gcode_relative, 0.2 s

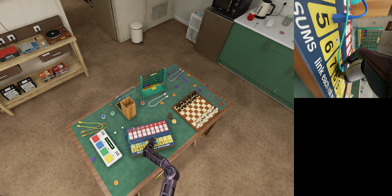R 451 -624 52, -34 -61 -72, 87 -49 1, 0, tips 12 32 104, 14 51 106, 5 37 57, -8 34 51, -17 33 46. Base. Camera 147 -167 1472, 39 -44 -81, -74 -67 0

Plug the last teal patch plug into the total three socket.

M100 (middle) 0.0 0.1 -2.3
M100 (ring) 0.1 -0.1 -1.6
